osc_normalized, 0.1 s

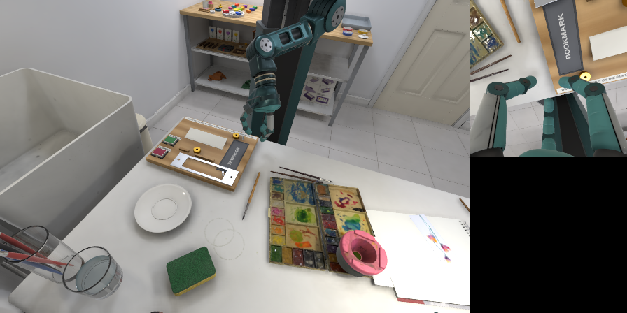R 255 -194 88, 7 -6 -100, -97 -22 -6, 43, tips 0 -32 153, 25 14 153, -25 14 153. Base. Camera 780 -392 539, -67 16 -72, 18 98 5

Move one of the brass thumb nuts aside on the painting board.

[-0.106, -0.095, -0.040, 0.037, 0.030, -0.196, 0.90, 0.000, 0.108, -0.031, -0.115, -0.062, -0.056, 0.115, -0.061, -0.056, 0.000, 0.000, 0.000]
